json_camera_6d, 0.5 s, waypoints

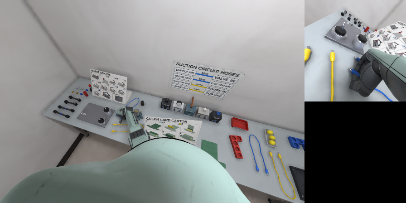R -301 161 1104, 0 58 82, -80 -49 34, 3, tips 22 39 129, 24 70 130, 8 52 90, -13 48 80. Base. Head 20 55. Camera 991, 0 -58 -82
{"arm": {"position": [-0.301, 0.161, 1.104], "rotation": [-0.599, 0.654, -0.462, -0.801, -0.490, 0.345], "gripper": 0.003, "thumb": [0.022, 0.039, 0.129], "index": [0.024, 0.070, 0.130], "middle": [0.008, 0.052, 0.090], "ring": [-0.013, 0.048, 0.080]}, "base": [0.000, 0.000, 0.000], "head": [0.353, 0.953]}

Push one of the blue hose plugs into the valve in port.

{"arm": {"position": [-0.301, 0.163, 1.106], "rotation": [-0.599, 0.654, -0.462, -0.801, -0.489, 0.345], "gripper": 0.000, "thumb": [0.025, 0.061, 0.116], "index": [0.029, 0.050, 0.118], "middle": [0.008, 0.052, 0.083], "ring": [-0.013, 0.048, 0.074]}, "base": [0.000, 0.000, 0.000], "head": [0.353, 0.953]}
